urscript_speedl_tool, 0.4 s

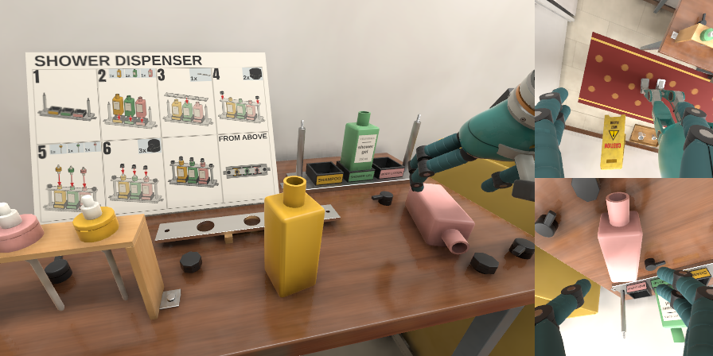R 275 168 319, 11 81 57, -98 -1 20, 80, tips 0 -49 145, 12 47 147, -12 48 147. L -445 -88 -54, 0 100 0, 89 0 45, 126, tips 0 75 145, 12 -74 147, -12 -74 147. Base. Head -27 27. Camera 264, 0 45 89, 100 0 0

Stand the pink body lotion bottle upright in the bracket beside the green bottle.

speedl(in_tool([0.044, -0.003, 0.053, 0.00, 0.00, 0.00]), a=5) # right
rq_move(94) # right
set_thumb([0.000, 0.000, 0.000]) # right
set_index([0.000, 0.000, 0.000]) # right
set_middle([0.000, 0.000, 0.000]) # right
speedl(in_tool([0.000, 0.000, 0.000, 0.00, 0.00, 0.00]), a=5) # left
rq_move(0) # left
set_thumb([0.000, 0.000, 0.000]) # left
set_index([0.000, 0.000, 0.000]) # left
set_middle([0.000, 0.000, 0.000]) # left
set_base([0.000, 0.000, 0.000])
set_head([0.00, 0.00])
